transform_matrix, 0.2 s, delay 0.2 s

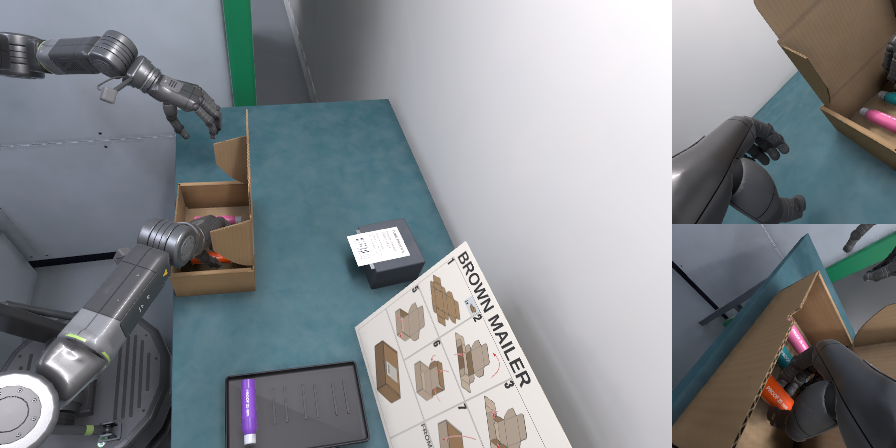R 482 -23 882, 34 -6 -94, 7 100 -4, 19, tips 15 27 125, 21 62 126, 4 62 125, -12 57 121, -28 58 109. L 468 244 989, 24 -8 -97, -92 30 -25, 52, tips 15 -13 124, 21 -80 125, 3 -81 125, -12 -81 122, -27 -83 109. Base. Camera 549 -560 1671, 20 58 -79, 97 -21 9
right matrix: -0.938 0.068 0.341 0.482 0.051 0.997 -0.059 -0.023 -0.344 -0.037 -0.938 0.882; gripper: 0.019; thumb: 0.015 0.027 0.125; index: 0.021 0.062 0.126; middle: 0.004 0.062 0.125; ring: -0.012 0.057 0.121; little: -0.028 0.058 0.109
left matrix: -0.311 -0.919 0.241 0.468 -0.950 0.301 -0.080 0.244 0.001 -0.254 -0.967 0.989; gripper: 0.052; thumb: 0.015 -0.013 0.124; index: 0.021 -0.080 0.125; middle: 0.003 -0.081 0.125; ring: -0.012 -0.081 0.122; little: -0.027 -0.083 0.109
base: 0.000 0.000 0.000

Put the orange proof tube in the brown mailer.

right matrix: -0.938 0.068 0.340 0.482 0.051 0.997 -0.059 -0.024 -0.343 -0.038 -0.938 0.883; gripper: 0.023; thumb: 0.015 0.026 0.125; index: 0.021 0.064 0.126; middle: 0.004 0.064 0.125; ring: -0.012 0.058 0.121; little: -0.028 0.060 0.109
left matrix: -0.311 -0.919 0.242 0.468 -0.950 0.301 -0.079 0.244 0.000 -0.255 -0.967 0.989; little: -0.027 -0.083 0.110
